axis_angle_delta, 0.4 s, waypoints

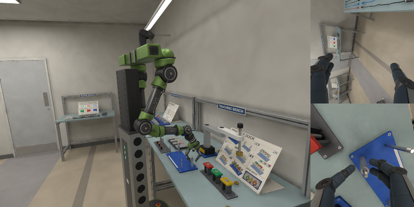R 262 -263 892, -6 6 -100, -77 63 9, 32, tips 0 -25 145, 12 24 147, -12 24 146. L 93 631 1134, 3 82 -58, -2 -58 -82, 126, tips 0 75 145, 12 -74 147, -12 -74 147. Base. Camera -521 -1128 1522, 48 86 -16, 87 -49 -6

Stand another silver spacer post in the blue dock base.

right position: 0.6 1.2 3.8; rotation: -0.02 -0.02 1.00 2.0; gripper: 3.3; thumb: 0.0 0.0 0.0; index: 0.0 0.0 0.0; middle: 0.0 0.0 0.1
left position: 0.0 0.0 0.0; rotation: -0.61 0.79 0.03 0.1
base: 0.0 0.0 0.0
